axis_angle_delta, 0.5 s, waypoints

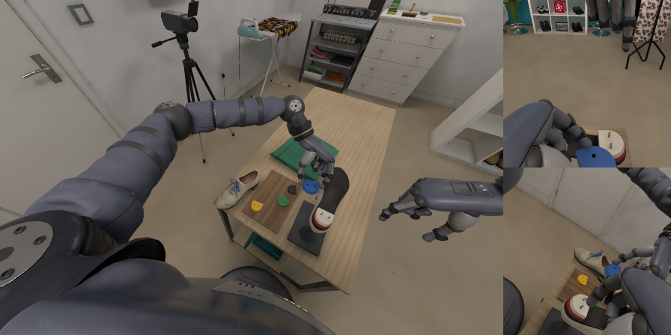R 330 -240 382, -17 4 -98, 20 98 1, 44, tips 15 6 125, 15 87 126, 6 44 74, -10 40 66, -22 39 60. L 429 -63 309, -59 -5 -81, -9 100 0, 29, tips 16 -14 124, 15 -71 125, 6 -45 63, -10 -43 56, -22 -42 51. Camera 121 24 728, 57 20 -79, 32 -95 0

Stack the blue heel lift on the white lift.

right position: 0.0 0.0 0.0; rotation: 0.87 0.49 -0.06 0.1; gripper: 4.4; thumb: 0.0 0.0 0.0; index: 0.0 0.0 0.0; middle: 0.0 0.0 0.0; ring: 0.0 0.0 0.0; little: 0.0 0.0 0.0
left position: -0.3 -6.8 -3.1; rotation: 0.01 0.00 -1.00 16.0; gripper: 1.4; thumb: 0.1 -1.3 -0.2; index: 0.1 1.2 -0.3; middle: 0.0 0.0 0.1; ring: -0.1 0.0 0.0; little: 0.0 0.0 0.0
